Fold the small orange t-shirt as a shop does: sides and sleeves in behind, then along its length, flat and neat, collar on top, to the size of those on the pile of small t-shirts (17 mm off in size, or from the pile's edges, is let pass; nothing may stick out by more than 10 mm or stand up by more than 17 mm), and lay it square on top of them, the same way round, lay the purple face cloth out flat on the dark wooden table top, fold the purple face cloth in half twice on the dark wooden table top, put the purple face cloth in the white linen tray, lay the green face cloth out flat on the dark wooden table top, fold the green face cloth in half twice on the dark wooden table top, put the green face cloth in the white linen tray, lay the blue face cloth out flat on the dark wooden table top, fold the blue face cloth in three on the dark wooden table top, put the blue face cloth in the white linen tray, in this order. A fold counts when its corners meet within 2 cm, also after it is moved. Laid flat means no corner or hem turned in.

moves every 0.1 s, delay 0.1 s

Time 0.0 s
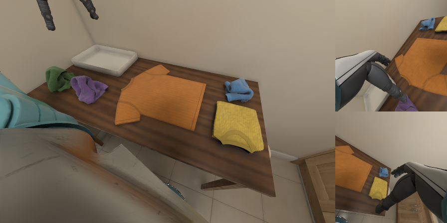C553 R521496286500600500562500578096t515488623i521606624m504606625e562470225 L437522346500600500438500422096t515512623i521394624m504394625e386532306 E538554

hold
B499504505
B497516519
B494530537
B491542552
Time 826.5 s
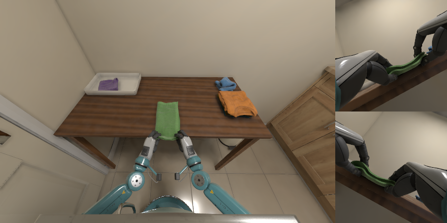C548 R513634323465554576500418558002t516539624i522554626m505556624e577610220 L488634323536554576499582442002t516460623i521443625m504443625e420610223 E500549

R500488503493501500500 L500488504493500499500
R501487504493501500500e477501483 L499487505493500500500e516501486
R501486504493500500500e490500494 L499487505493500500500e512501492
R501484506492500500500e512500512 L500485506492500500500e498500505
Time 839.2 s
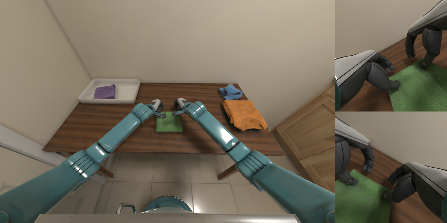C548 R513629366469593522501478597036t515522624i521572625m504573625e571597273 L492629364531593521498523403036t515479624i521427625m504428625e428597274 E500549

R500502500 L501503500t500500501
R500502500 L500503500
Lt500501501
Rt500499501
hold
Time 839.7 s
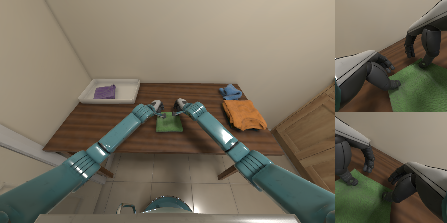C548 R513629366469593521501478597036t515522625i521572625m504573625e571597273 L492629364531593521498523403036t515478625i521427625m504428625e429597274 E500549

Rt500498501
R500502500 Lt500502500
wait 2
R500502498 L500502498t500502500
R500502494 L500502494
R499502489t501497500 L500503489t500503500
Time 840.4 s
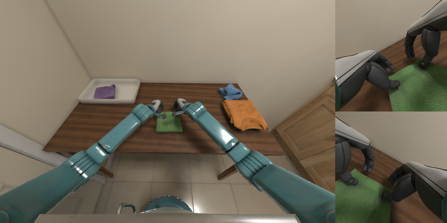C548 R513629365469593522501478597035t515523625i521572625m504573625e572598272 L492629362531593521498523403035t515477624i521427625m504428625e428598274 E500549

R499503483 L500503484
R500503479t500496500 L500504479
R500504476 L500504476t499505501
R500505475t499495500 L500505474t499506501
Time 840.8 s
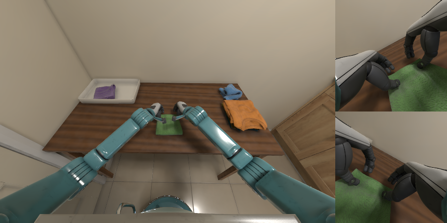C548 R513629357469593522501477597034t516523624i521572625m504573625e574601267 L492630355531592521498523403034t516476624i521427625m504428625e426601268 E500549

R499505474t498494500 L501506474t499507501
R499505473 L501506473t498508501
R499505473t498492501 L500507473
R500506474t498492501 L500507473t498509501
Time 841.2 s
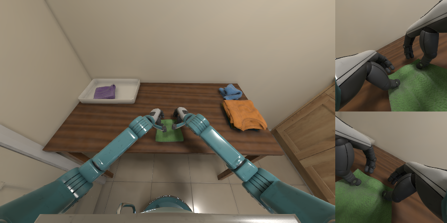C548 R512630347469593522501477597033t516524623i521572625m504573625e576604259 L492630345532592522498523403033t516475624i521427625m504428625e424604261 E500549

R499506474t497491501 L500508473t497510501
R499507474t497490501 L500508474t497512501
R500507475 L500508475
R500507479t497489502 L500508479t496514502
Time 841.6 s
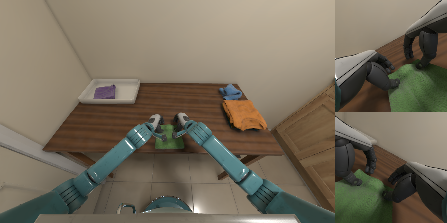C548 R512630337469592522501477597033t516525623i521572625m504573625e577607251 L493630335532592522499523403031t517474623i521427625m504428625e422607254 E500549

R500507484t497488502 L500508484t496516502
R500507489t496487502 L500508489t496517502
Rt496486502 Lt495517501
Rt496485501 Lt495518501
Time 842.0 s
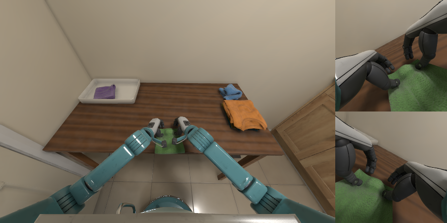C548 R512630333469592522501477597032t516525624i521572625m504573625e578608248 L493630331532592522499524403033t516475624i521427625m504428625e421608251 E500549

Rt496484501 Lt495518501
Rt496483501 Lt495518501
R500506498t495483501 L499508497t495519501
R501499498t495483501 L499501497
R501492498 L499493497t494519501
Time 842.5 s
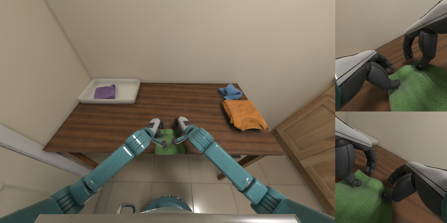C548 R512629332469593522501478597038t515519625i521572625m504573625e578608248 L493629330532592521499523403038t516480625i521427625m504428625e421608251 E500549

R502485499t496487500 L497484499
R502480500501500500500t498490499i500503500m500503500 L495477500501500501500
R503480501503500501500t500489498i500509500m500509500 L492473502t499501499
R503484501504500501500t503496499i500514500m500514500 L488474504501500502500t503489500
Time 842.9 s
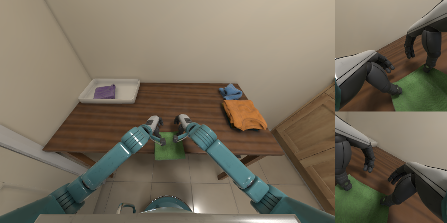C548 R513622332469592523501476597057t512504624i521576626m504576626e579607250 L491621330531593522498523403052t511495625i521427625m504428625e420607253 E500549

R503488502t503498500i500515500m500515500 L483476507t504486499
R503490502503500500500 L478478509501499502500t504488499e484490512
R504491503504499501500 L472480511
R504493503504499501500t501501500 L468482512501499502500t501497500
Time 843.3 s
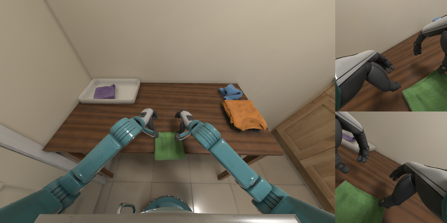C548 R514617333468591527501472596073t515502624i521590626m504591626e580607250 L482612334528593523499524403038t515480624i521427625m504428625e414603258 E500549

R504495504503500501500 L464485514
R504496505503500500500 L462488515501500502500
R503498505503500500500 L466492513
R502499503 L474496510
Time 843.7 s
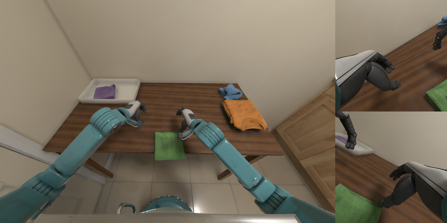C548 R516616335467589531501467594073t515503624i521591626m504591626e582606250 L467606339526594524498525403037t515479624i521427625m504428625e404598259 E500549

R502501501 L486498506
hold
hold
R500500500
hold
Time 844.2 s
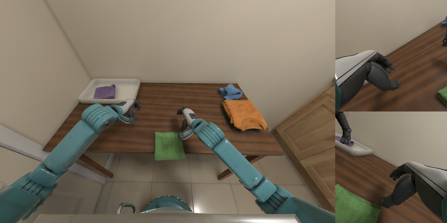C548 R516616335467589531501467594073t515503624i521591626m504591626e582606249 L463606341526594524498525403037t515479624i521427625m504428625e402596259 E500549

hold
hold
L500501500
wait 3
B495501500
B483504500
